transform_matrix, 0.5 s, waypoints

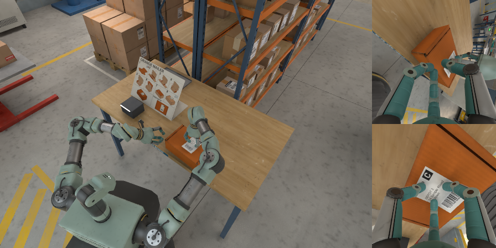R 598 -194 899, 0 0 -100, -93 37 0, 40, tips 0 -28 146, 25 14 147, -24 14 146. L 525 -14 946, 57 -47 -68, 67 -21 71, 13, tips 0 26 147, 7 -5 147, -7 -4 146. Base. Camera -132 -386 1952, 61 21 -76, 33 -94 1
right matrix: -0.370 -0.929 0.001 0.598 -0.929 0.370 -0.001 -0.194 0.001 -0.001 -1.000 0.899; gripper: 0.040; thumb: 0.000 -0.028 0.146; index: 0.025 0.014 0.147; middle: -0.024 0.014 0.146
left matrix: 0.475 0.674 0.566 0.525 0.858 -0.211 -0.469 -0.014 -0.197 0.708 -0.678 0.946; gripper: 0.013; thumb: 0.000 0.026 0.147; index: 0.007 -0.005 0.147; middle: -0.007 -0.004 0.146
base: 0.000 0.000 0.000

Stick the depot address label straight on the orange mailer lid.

right matrix: -0.371 -0.927 0.063 0.593 -0.929 0.370 -0.024 -0.192 -0.001 -0.067 -0.998 0.896; gripper: 0.042; thumb: 0.000 -0.029 0.146; middle: -0.026 0.014 0.147
left matrix: 0.474 0.675 0.566 0.526 0.859 -0.211 -0.468 -0.014 -0.196 0.708 -0.679 0.945; gripper: 0.054; thumb: 0.000 0.038 0.147; index: 0.033 -0.019 0.147; middle: -0.033 -0.019 0.146
